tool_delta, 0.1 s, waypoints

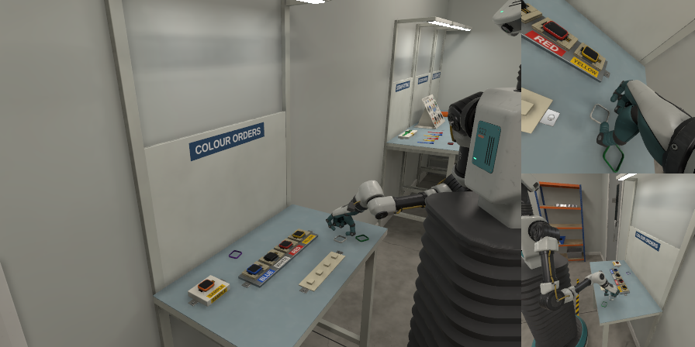R 288 668 1190, 0 100 0, -72 0 70, 29, tips 16 17 107, 16 78 108, 7 44 74, -10 40 66, -21 39 59. Base. Camera 694, -1 33 95, 100 4 0

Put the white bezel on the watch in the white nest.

R501499518500500500499t500500500i500499500m500500499r500500500l500500500 B500500500
